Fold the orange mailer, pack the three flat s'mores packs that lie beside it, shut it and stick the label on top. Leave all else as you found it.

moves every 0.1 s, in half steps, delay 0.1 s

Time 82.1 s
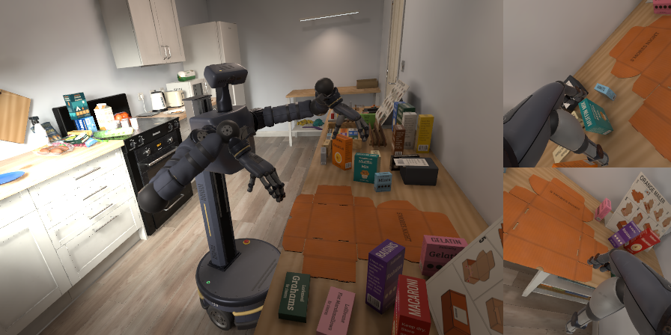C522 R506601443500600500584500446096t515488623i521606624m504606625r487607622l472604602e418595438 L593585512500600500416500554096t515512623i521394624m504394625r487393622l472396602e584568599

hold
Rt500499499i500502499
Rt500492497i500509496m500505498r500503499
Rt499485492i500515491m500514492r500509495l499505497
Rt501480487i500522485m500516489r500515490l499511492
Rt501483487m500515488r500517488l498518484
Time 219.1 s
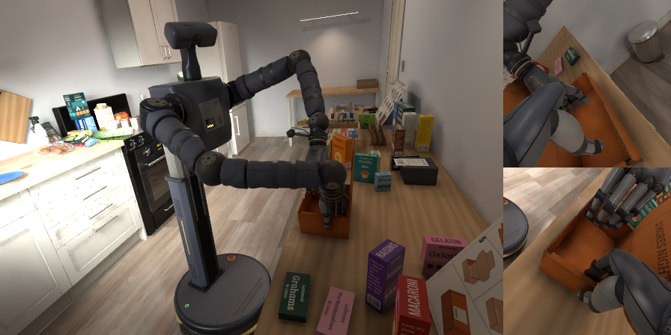C522 R551624425497600492532509594007t516535624i521557624m504557622r487556620l473557609e472568421 L549609464507600496539501592068t515493625i521412626m504409625r488410622l472409609e553511548

R501454494513500495500t500497500i500504500m500504500r500504500l500504500 L532500526503498503500t500497500i500505500m500505500r500505500l500505500
R498442495511500494500t500497500i500502500m500502500r500504500l500504500 L530498527t500490500i500510500m500510500r500510500l500506500
R492448494t499496500i500502501m500502502r500505501l500506500 L530498527501498503500i500504500m500505500r500505500l500505500
R487462494502504501500i500502501m500502502 L532500526503496503500t500490500i500509500m500511500r500510500l500505500
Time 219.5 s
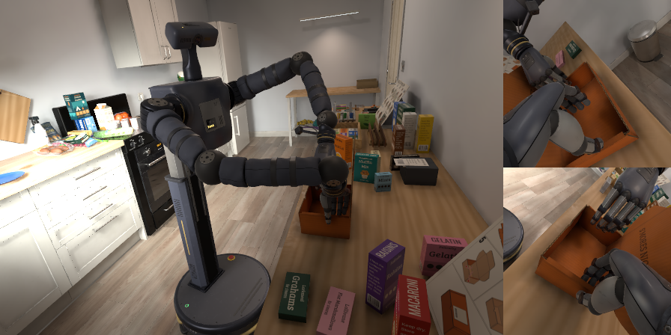C522 R551617424499600499532501595014t516533624i521561624m504561622r487561620l473562609e471566419 L556610469504600497538501592060t515492625i521416626m504416625r488415622l473416609e556513554

R480482491502506501500i500502501m500502502 L532502526t500497500i500505500m500505500r500505500l500505500e512516527
R482496492500504500500m500502501e473500481 L530502525501498503500t500492500i500511500m500505500r500511500l500505500e514522533
R489500495500502500500 L532500526501498503500t500496500i500506500m500505500r500505500l500505500e514524533
L530500525501498503500t500490500i500506500m500505500r500505500l500505500e511520529
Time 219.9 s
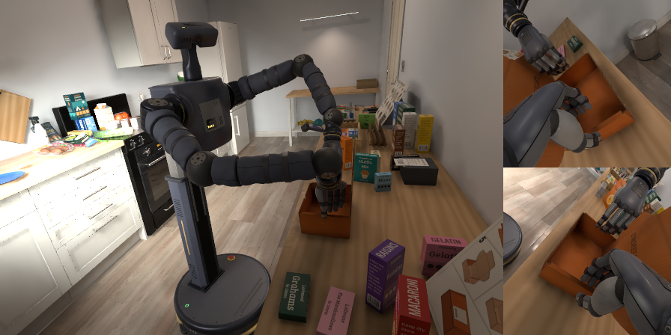C522 R547611422500600500535500594019t515529624i521564625m504563625r487565621l473567609e466565415 L563610476502600499536501593040t515481625i521427626m504426625r488427622l473423609e558516560

Ri500501500 L526500521501498503500t500495500i500505500m500505500r500505500l500505500e509520524
L517502515t500494500m500505500l500505500e506514516
L508500506502500501500t500494498i500505499m500503499l500505500e503508508
Lt500498500i500501500m500503500l500502500e500500500
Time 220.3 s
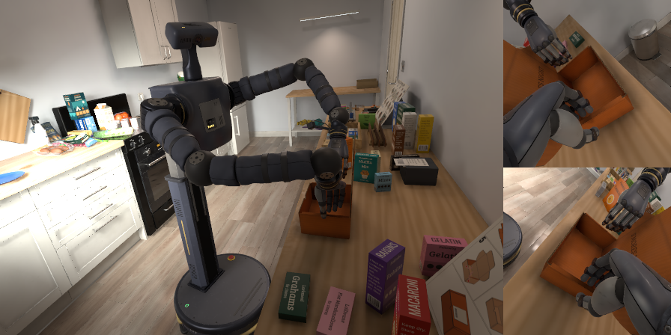C522 R547610423500600500535500594020t515529624i521564625m504564625r487565621l473567609e466565415 L568610480500600499535501594025t515473625i521434626m504432626r488434622l473430609e560520566

L500500500l500502500
hold
hold
hold
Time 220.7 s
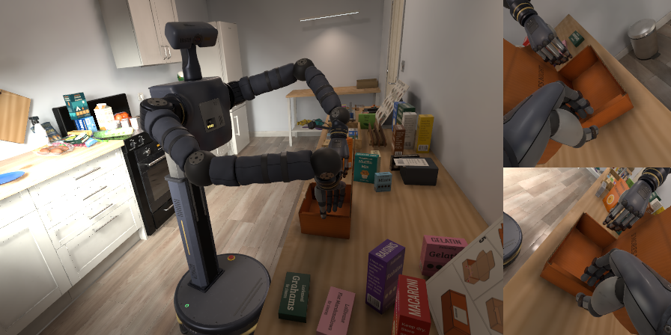C522 R547610422500600500535500594020t515529624i521565625m504564625r487565621l473567609e466565415 L569610480500600500535500594021t515471625i521435626m504435625r488435622l473432609e560520566

R497498501 L497498501
R497498503
hold
hold
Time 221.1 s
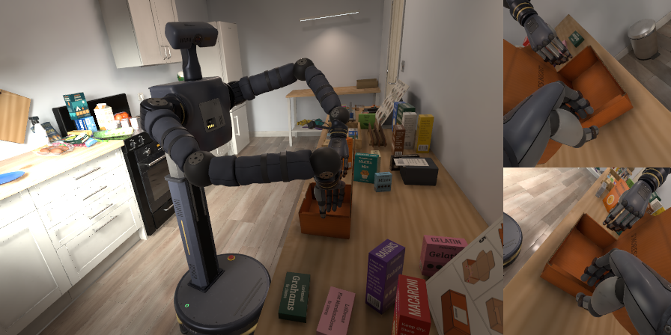C522 R547610423500600500535500594020t515529624i521565625m504564625r487565621l473567609e466565415 L569609480500600500535500594021t515471625i521435626m504435625r488435622l473433609e560520566

hold
R503510499 L500512500
R504522495500498500500 L498522499500498500500e504520500
R501528494 L499524497e505526503
R499526493m500501501 L501516498
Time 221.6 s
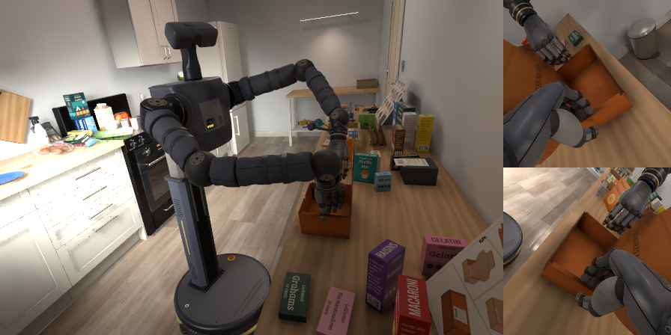C522 R547612423500600500535500594020t515529624i521565625m504564625r487565621l473567609e467566416 L568611480500600500535500594021t515471625i521435626m504435625r488435622l473433609e561522566

R496536489t500500501m500502502 L502516501
R497546488i500501501
R496548485m500504503
R496548485 Li501499500
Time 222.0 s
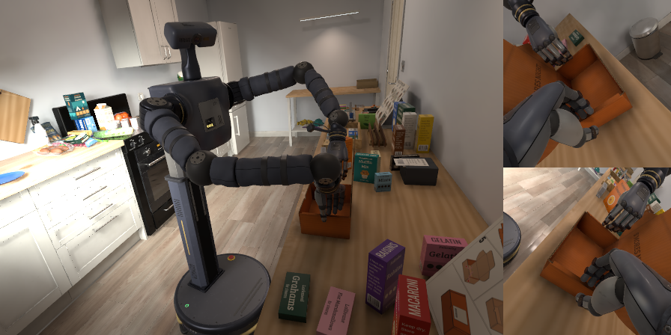C522 R547613423502600502534498594019t515529625i521563624m504562622r487565621l473567609e467566416 L568612480500600499534501594021t515471625i521436625m504435625r488435622l473433609e561524566

Rm499505505
R496546485i500503502m499505505
R506508492502500501500m499507506 L506506492502500501500
Ri500504502
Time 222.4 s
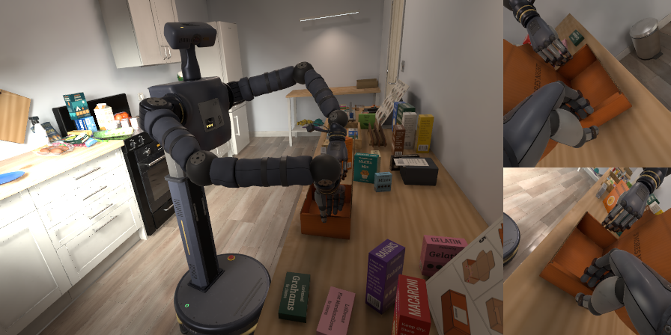C522 R547614423503600502534497594018t515529625i521563625m504561622r487565621l473567609e467567416 L568612480500600499534501594021t515471625i521435625m504435625r488435622l473433609e561524566

R506512496i500503501m500508505
Ri500500499 Lm500499500
Ri500499499m499508504
Lm500499500
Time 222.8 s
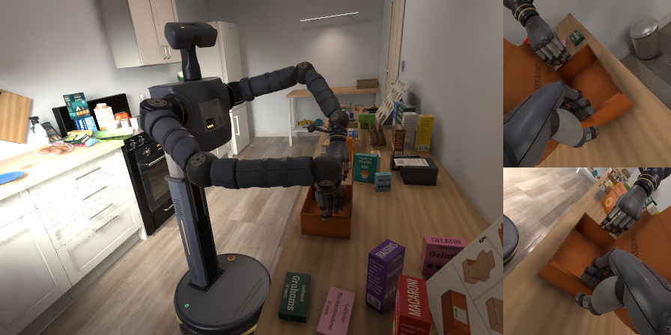C522 R548613422503600504533496594021t515529625i521566627m504563625r487565621l473567609e467567416 L568612479500600499534501594020t515471625i522437625m504436625r488435622l473433609e561524566

R501520498i500499500 L501504498i499497501
R501524498 L499502497503498499500
R501526498m499509504 L499506497e501504503
Rm499510504 L501514498502498501500i500497501e504516506
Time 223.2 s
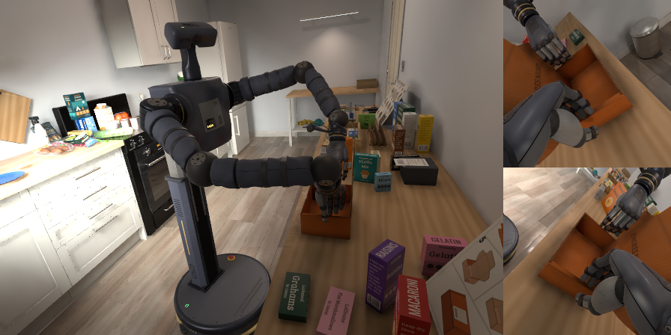C522 R548613422504600503533496594020t515529625i521565626m504562625r487565621l473567609e467567416 L568612480501600500533500594021t515471625i521436625m504435625r488435622l473433609e561523566

R502524496 L504522502
Rm499511504 L505532504
Rm499512505 L506540507
L507548510
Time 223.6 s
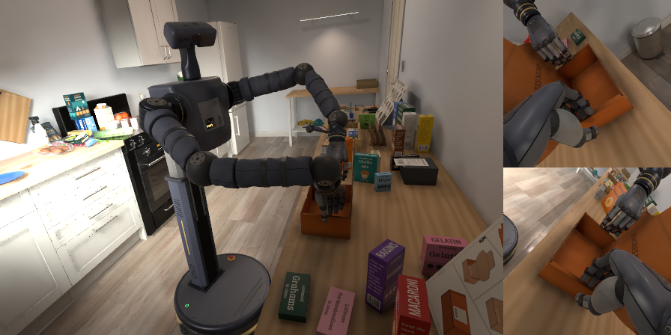C522 R548613422504600503533496594020t515529625i521565626m504563624r487565621l473567609e467567417 L568612479500600499532501595020t515471625i521437625m504436625r488435622l473433609e561525567

L506550511i500495502
Rm500512505 L508550512
Li501493503
L508550512m500498502
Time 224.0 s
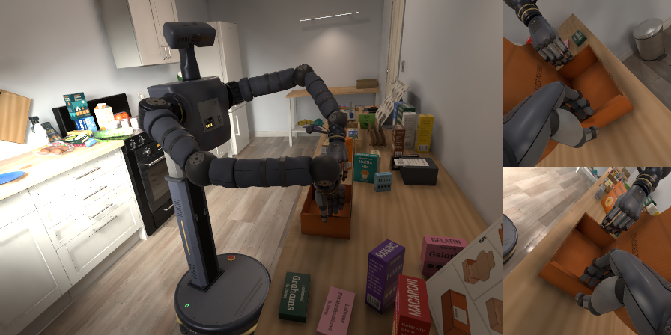C522 R548613422505600503534496594020t515529625i521565626m504564625r487565621l473567609e467567417 L568613479500600497532503595019t515471625i521438624m504436624r488435622l473433609e562527568

Li501492503
Rm500513505
L506548511i500491503
Rm501513505 L506530507m499498502
L504508502i500491503
R503516497 L500484500507502499500m500499501
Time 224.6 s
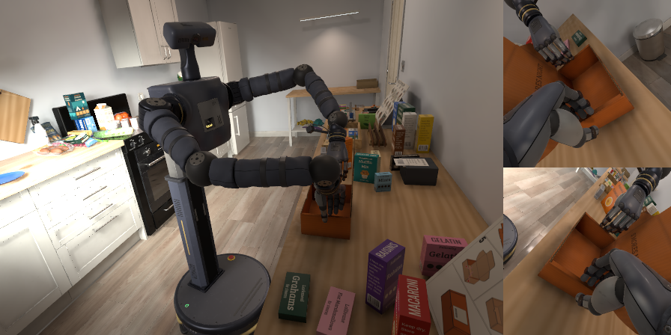C522 R548613422505600503534496594021t515529625i521565626m504564625r487565621l473567609e467567416 L568613479500600497532503595020t515471625i521437625m504435625r488435622l473433609e562526568

R501504498 L496460498i500496501
R493480501m499514505 L492452498i500504498m500501499
R486460507m499507503 L488468503i500506498m500501499
R487458505m499492497 L491484505m500501499
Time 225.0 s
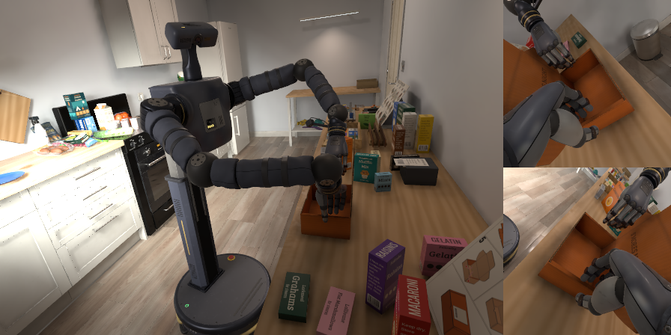C522 R548613422503600503534496594025t515529625i521565626m505573629r487565621l473567609e466566416 L567607480500600500533500594025t515471625i521429627m504434626r488435622l473433609e560520568

R493478506m500489496
Li500501500
Rm500496499
L500502500
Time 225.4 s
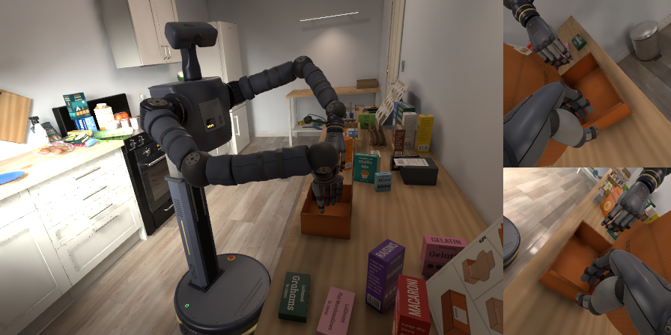C522 R546606423503600503534497594022t515529625i521565626m504567626r487565621l473567609e464565414 L566604480500600500533500594021t515471625i521435626m504435625r488435622l473433609e560518569

R498500499m500499500
hold
hold
hold
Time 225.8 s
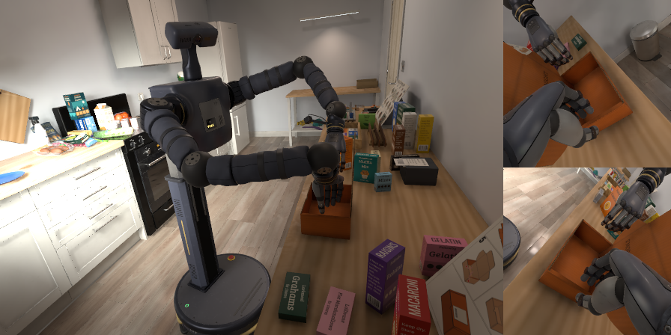C522 R546606423502600503534497594021t515529625i521565626m504565626r487565621l473567609e464565414 L566604480500600500533500594021t515471625i521435626m504435625r488435622l473433609e560518569

R498502499
hold
hold
R500500500
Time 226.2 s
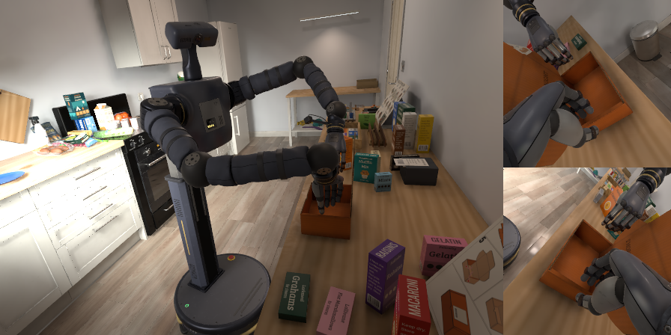C522 R546606422502600503534497594021t515529625i521565626m504565626r487565621l473567609e464565414 L566604480500600500533500594021t515471625i521435626m504435625r488435622l473433609e560518569

hold
R498502495498504499500t500498500i500502500m500501500r500502500l500502500 L499496502493504501500t500501500i500499500m500499500r500499500l500498500
R493504481496512500500 L498484504482512501500
R488504473496518500500t500497500i500503500m500503500r500503500l500503500 L498476508471518500500t500502500i500498500m500497500r500497500l500497500
